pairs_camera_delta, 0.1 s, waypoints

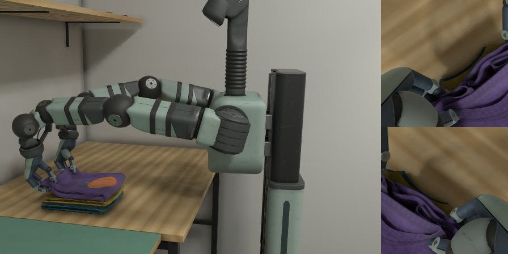R -389 152 1344, 55 79 -28, -75 61 27, 3, tips 12 32 104, 16 48 105, 3 49 105, -11 48 101. L -414 170 1234, 66 67 32, 75 -60 -28, 3, tips 13 -34 103, 18 -48 105, 3 -49 105, -10 -48 101. Base. Camera 497, 2 -98 -20

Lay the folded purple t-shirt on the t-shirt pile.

R: position x=-2 y=+6 z=+1 rotation rx=+0.4 ry=+0.0 rz=+0.3 grip=-3 thumb thumb_x=+3 thumb_y=+20 thumb_z=-8 index index_x=+1 index_y=-12 index_z=-5 middle middle_x=+1 middle_y=-5 middle_z=-3 ring ring_x=+0 ring_y=+0 ring_z=+0 | L: position x=+0 y=+7 z=+1 rotation rx=+0.0 ry=-0.2 rz=+0.1 grip=-3 thumb thumb_x=+2 thumb_y=-15 thumb_z=-7 index index_x=-1 index_y=+12 index_z=-5 middle middle_x=+1 middle_y=+5 middle_z=-2 ring ring_x=+0 ring_y=+0 ring_z=+0 | base forward=-1 left=+0 turn_left=+0.0
